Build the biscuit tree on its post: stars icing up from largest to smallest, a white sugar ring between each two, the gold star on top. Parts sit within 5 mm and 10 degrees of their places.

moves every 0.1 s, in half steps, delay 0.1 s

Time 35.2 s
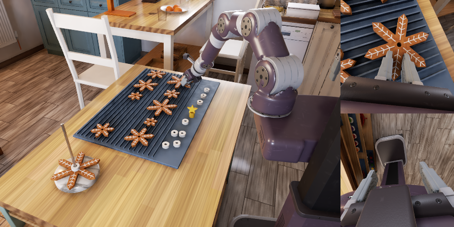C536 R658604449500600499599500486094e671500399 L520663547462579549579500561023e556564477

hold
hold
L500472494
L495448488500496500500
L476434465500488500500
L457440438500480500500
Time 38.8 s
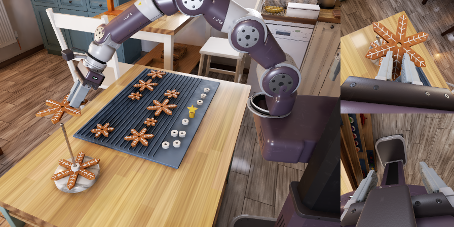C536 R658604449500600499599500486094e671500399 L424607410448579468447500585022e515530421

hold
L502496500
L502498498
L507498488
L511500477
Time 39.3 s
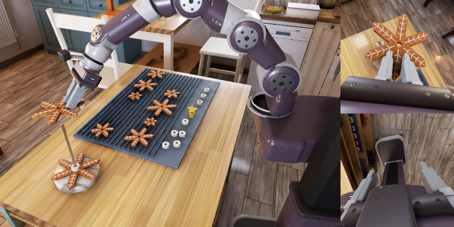C536 R658604449500600499599500486094e671500399 L423607410448579467447500585022e515530420

L516500469
L516502465
L516504467
L514506469
L511506477
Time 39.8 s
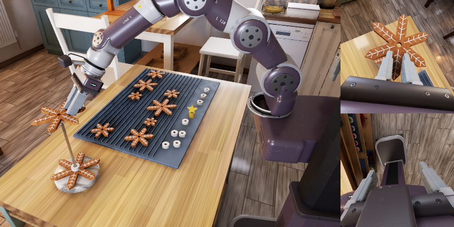C536 R658604449500600499599500486094e671500399 L427608401448579468447500585022e517527416

L509506484
L506510492
L504516498
L502524500
L502534502
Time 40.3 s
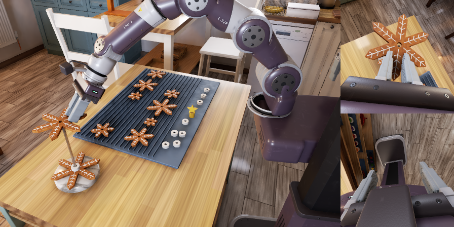C536 R658604449500600499599500486094e671500399 L428611399448579468447500585023e516528415

L502554500
L500568500
L502584500
L502596498
L502604498
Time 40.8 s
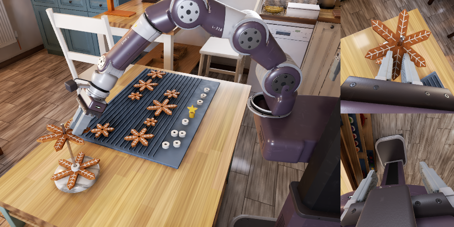C536 R658604449500600499599500486094e671500399 L428629399448579468447500585022e510540415

L502602500
L502590500
L502570500500500502500
L502546500
L502528500
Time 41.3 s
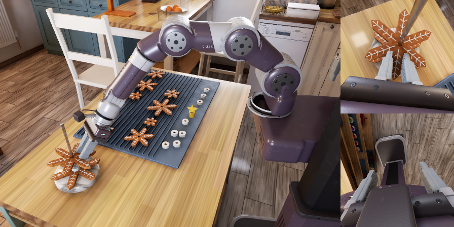C536 R658604449500600499599500486094e671500399 L428652399448579467447500585022e505556416

L502514500
L502510500
L502506500
L502502500500500500510
hold
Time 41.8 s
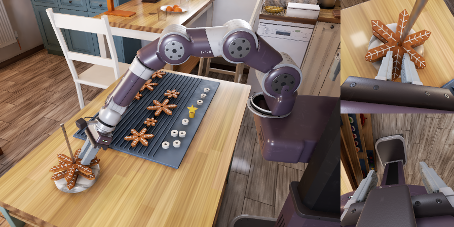C536 R658604449500600499599500486094e671500399 L428656399448579467447500585022e505559416

L502498500
hold
hold
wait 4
L504498502
hold
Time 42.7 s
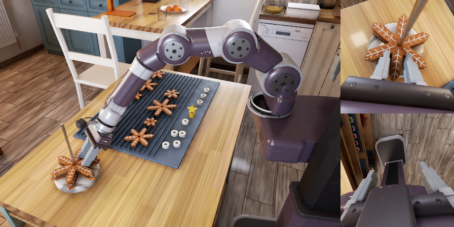C536 R658604449500600499599500486094e671500399 L428656399448579467447500585032e505559416

hold
L502496500
L504494500
L518480509
L535468522
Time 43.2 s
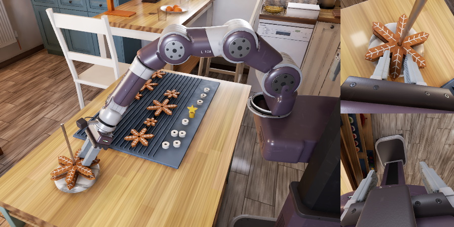C536 R658604449500600499599500486094e671500399 L429655400448579468447500585032e506557416

L560464535500498500500
L582468547498496502500
L595480549496494504500
L602494548496490506503
Re500502500 L604504546494488506500e542482546
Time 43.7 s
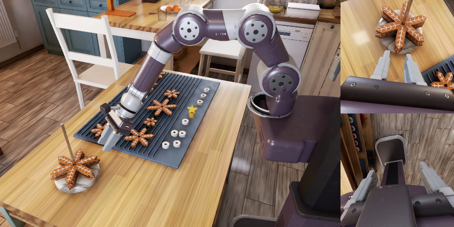C536 R658604449500600499599500486094e671500399 L449649411447576464444500583035e518547424

L604506546494488506500
L604504544494488506500
L604504544494486506500
L606504544494486506500
L606506544494486506500
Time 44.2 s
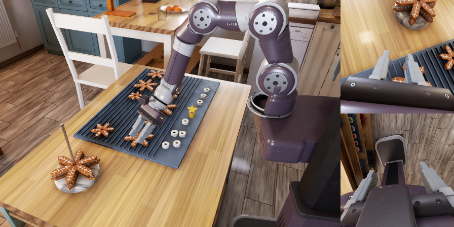C536 R658604449500600499599500486094e671500399 L476650422446571454435500576035e529544438

L606504544494488506500
L606504544494488506500
L604504544494486506500
L602508540494486506500
L587518525494488506500
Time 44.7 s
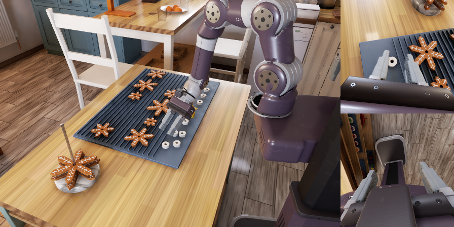C536 R658604449500600499599500486094e671500399 L502651434447565445427500569035e543546454

L564528504494488506500
L525532483
L494530472
L485518477
L495506488
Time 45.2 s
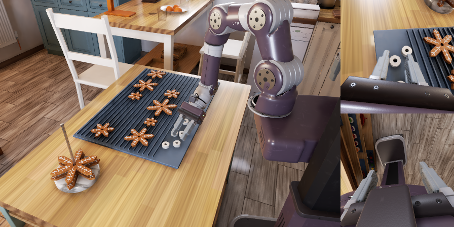C536 R658604449500600499599500486094e671500399 L507658431449562440424500565035e544554458

hold
hold
L498510496
L494520492
L494524492
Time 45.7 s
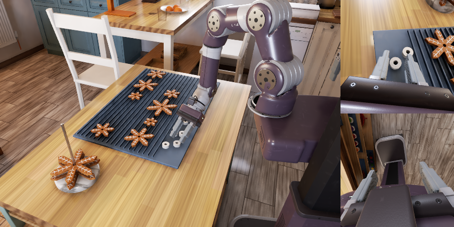C536 R658604449500600499599500486094e671500399 L507660430449562440424500565035e543556457

L498520496
L502510498
hold
hold
L500498498500500500490
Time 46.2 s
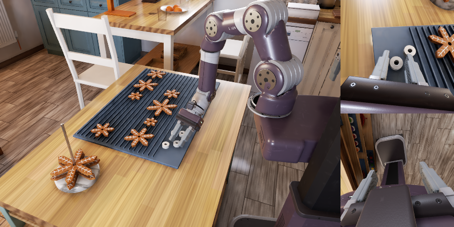C536 R658604449500600499599500486094e671500399 L506663429449562440424500565035e542559458

hold
hold
L502500500500500500497
hold
L502500500500500500496
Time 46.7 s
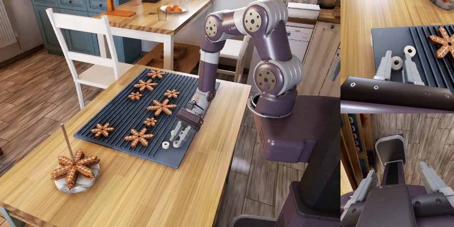C536 R658604449500600499599500486094e671500399 L506663429449561440424500565026e542559458

L502500500500500500509
hold
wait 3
L498472498500500500506
L492446496
L473424486500502500500
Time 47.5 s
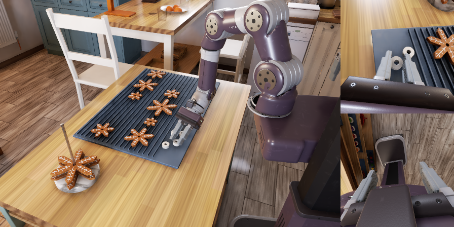C536 R658604449500600499599500486094e671500399 L506658429449562440424500565026e543554456

L451416477500506502500
L434414470500508502500
L426418468498510502500
L422418468498510502500
L420418468498510502500
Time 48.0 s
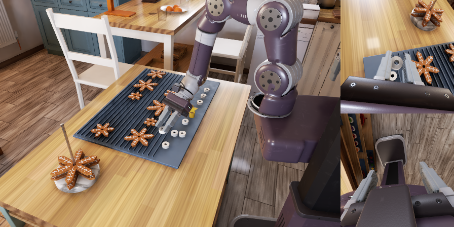C536 R658604449500600499599500486094e671500399 L489637422445562444429500571026e539536441

L420418468500510500500
L422418470500510502500
L422418470500512502500
L418422467498512502500
L414430465498510502500
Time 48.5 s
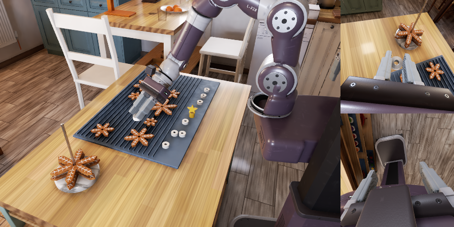C536 R658604449500600499599500486094e671500399 L468617414440562450436500577026e539524428

L410438465500510502500
L404448463500512502500
L400460460500512502500
L396474458500510502500
L398486460500510502500
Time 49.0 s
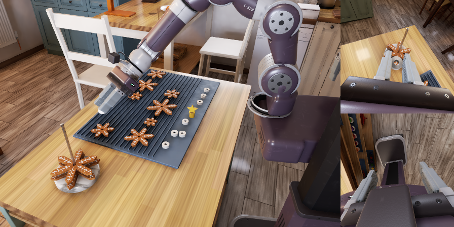C536 R658604449500600499599500486094e671500399 L442606404435562455443500582026e530523421

L416494467500508502500
L437496477500506502500
L467496488
hold
L500498502500502500500
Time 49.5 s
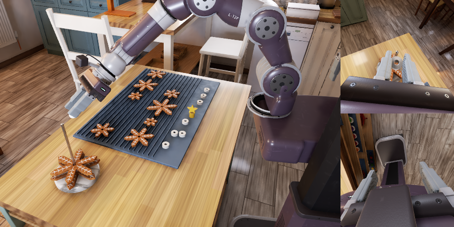C536 R658604449500600499599500486094e671500399 L428605399433561458447500585026e523528418

hold
hold
hold
hold
L492500494
L479502485
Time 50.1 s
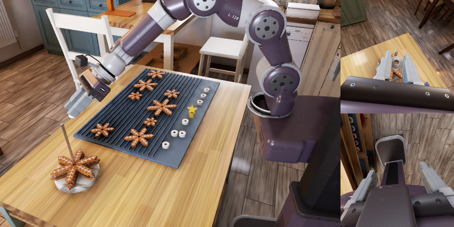C536 R658604449500600499599500486094e671500399 L428605399433562458447500585026e522528417

L471506480
L469506480500500502500
L477508485
L485508489
L494510496
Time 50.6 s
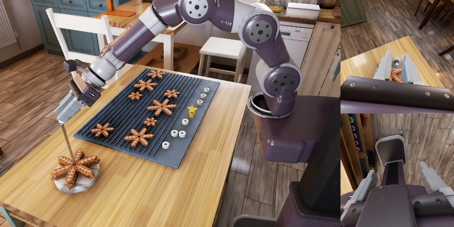C536 R658604449500600499599500486094e671500399 L421607394433562458447500585026e517533415

L500516500
L502524500
L502534500
L502550500
L502566502
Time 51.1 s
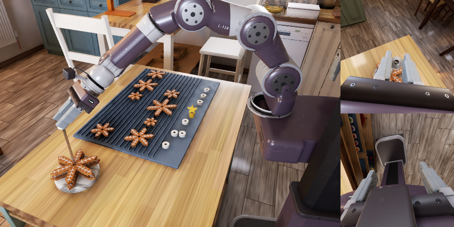C536 R658604449500600499599500486094e671500399 L420614394433562458447500585026e514539415

L502584502
L502598500
L504604500
L504602500
L504582502
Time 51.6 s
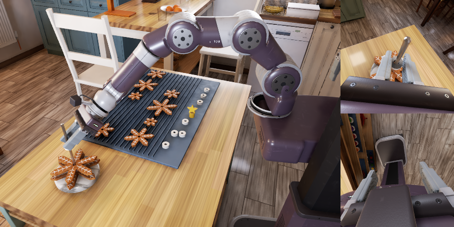C536 R658604449500600499599500486094e671500399 L420639394433562458447500585026e508557416

L504560502
L502540502
L502530500
L502516500
L502506500500500500512
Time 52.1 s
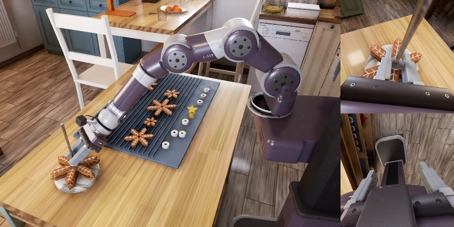C536 R658604449500600499599500486094e671500399 L420652394433562458447500585026e507567416

hold
hold
hold
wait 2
L519480511
L541464524
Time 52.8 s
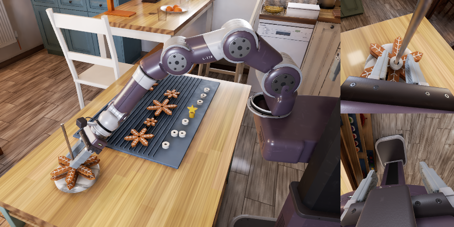C536 R658604449500600499599500486094e671500399 L420653394433562458447500585038e507565416

L564460544
L581470563500502498500
L582484579502504496500
L577498588502506494497
L575504594502506492500
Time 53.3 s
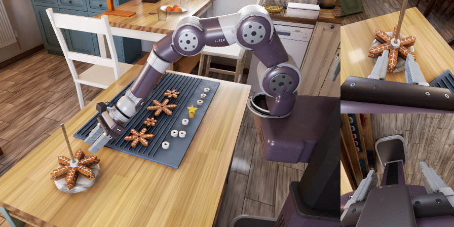C536 R658604449500600499599500486094e671500399 L438645409433563461449500586036e518553425

L575506596502508492500
L575506594504508492500
L577504594504508492500
L577504596502508492500
L575504596502508492497
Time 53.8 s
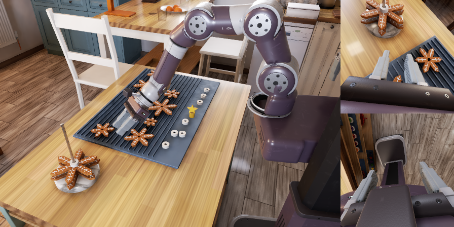C536 R658604449500600499599500486094e671500399 L457647433434568467455500590035e527547439

L575506596504508492500
L575506596504508492500
L577506596504508492500
L577504596502508492500
L575504594502508492500
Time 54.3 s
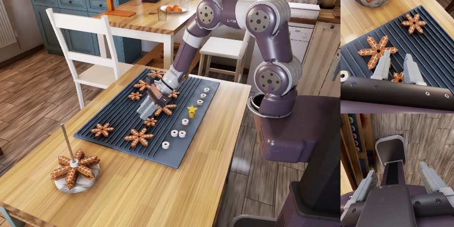C536 R658604449500600499599500486094e671500399 L476648458436572473462500592032e538545453

L575504594505508490500
L577506596505508490500
L577506596504508492500
L575508594504508492500
L567512588504508492500
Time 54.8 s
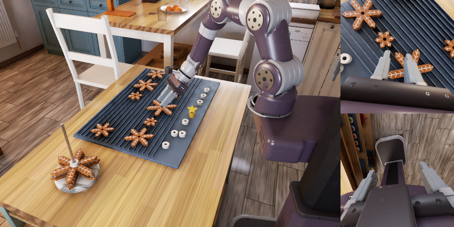C536 R658604449500600499599500486094e671500399 L495650482439576479468500595032e549546465

L537528558
L507542524
L494532506502502498500
hold
hold
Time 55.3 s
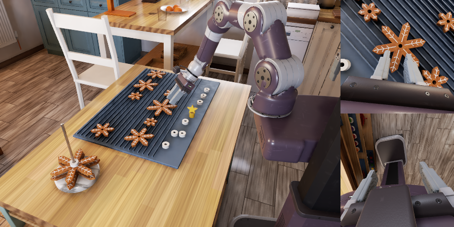C536 R658604449500600499599500486094e671500399 L500657493441579482471500596032e550552470

hold
hold
hold
L500498498
L498498496
hold
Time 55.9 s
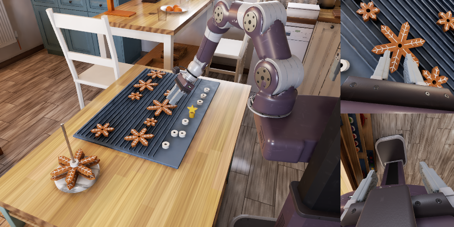C536 R658604449500600499599500486094e671500399 L500657493441579483471500596032e550552470

hold
hold
L496510498
L492524496500502500500
L492528496
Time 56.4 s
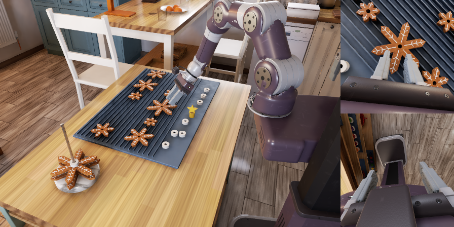C536 R658604449500600499599500486094e671500399 L499658492441579482471500596032e549554470

L496520498
L500510498
hold
hold
L500500498500500500488
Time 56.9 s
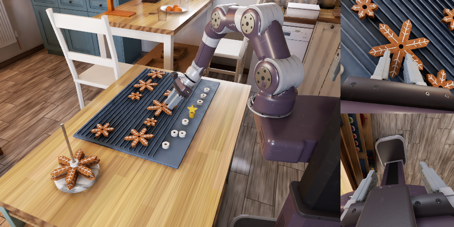C536 R658604449500600499599500486094e671500399 L498662492441579483472500596032e549557471

hold
hold
L502500498500500500496
hold
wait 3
L500474496
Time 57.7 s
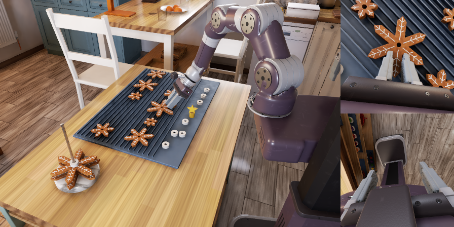C536 R658604449500600499599500486094e671500399 L498662492441579483472500596021e549557471

L495448490
L475428473500498500500
L457428450500494500500
L443430435500492500500
L436436428498492500500
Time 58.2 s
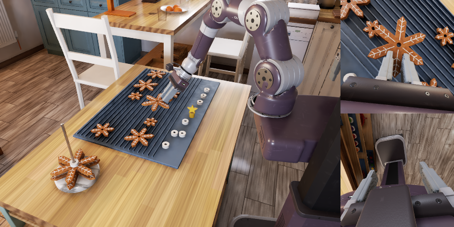C536 R658604449500600499599500486094e671500399 L490647483442579482470499595021e545543462

L434438424498492502500
L434440424498492502500
L434440424500492502500
L434440424500492500500
L434438426500492502500
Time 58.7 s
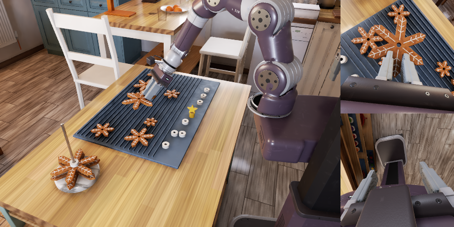C536 R658604449500600499599500486094e671500399 L473632464443579478463499593021e538532448

L434438426498492502500
L436440426498492502500
L436440426500492500500
L436440426500492500500
L434442424498492502500
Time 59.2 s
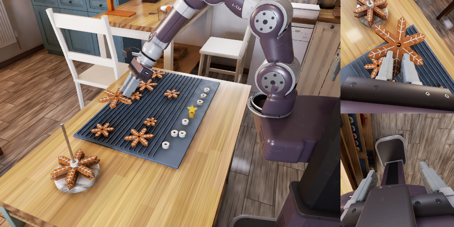C536 R658604449500600499599500486094e671500399 L455617446445579474457500590021e533525436

L432450422498492502500
L430456422500492502500
L428464420500492502500
L426472418500492502500
L424482418500494502500
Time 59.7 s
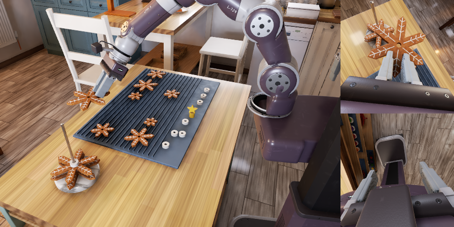C536 R658604449500600499599500486094e671500399 L437607425447579470451500587021e524525427

L426490420498494502500
L440494433498494502500
L457496450
L477496475500498502500
hold
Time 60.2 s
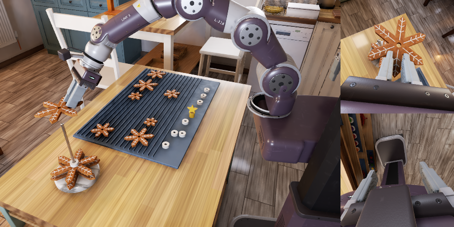C536 R658604449500600499599500486094e671500399 L422606410448579468447500585021e515531420

hold
hold
L502500500
hold
hold
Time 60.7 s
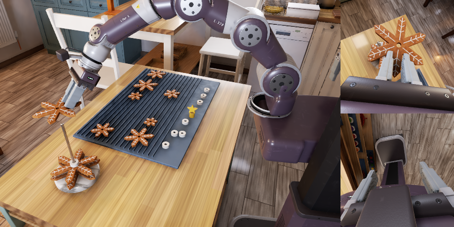C536 R658604449500600499599500486094e671500399 L422606410448579468447500585021e515532420

hold
L504498502
hold
L502498500
hold
L504498494
L511500483
